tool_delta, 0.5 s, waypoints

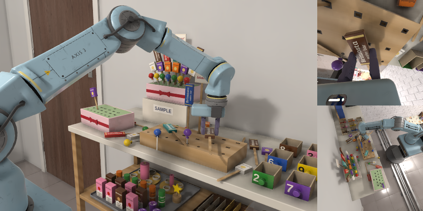R 186 301 845, 0 100 0, 99 0 -17, 31. Base. Camera 391, 0 25 97, 100 -1 0

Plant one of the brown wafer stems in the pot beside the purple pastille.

R504492449506501520495 B500500500
